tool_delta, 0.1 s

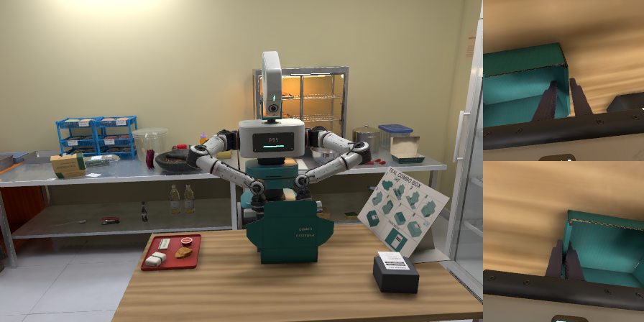R 54 741 1258, 0 98 -20, 100 0 1, 6. L 269 723 1257, 12 88 -46, 99 -10 6, 27. Base. Camera 768, -1 27 96, 100 3 0

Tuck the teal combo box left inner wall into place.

R500499500500500500501 L501502503510476498488 B500500500
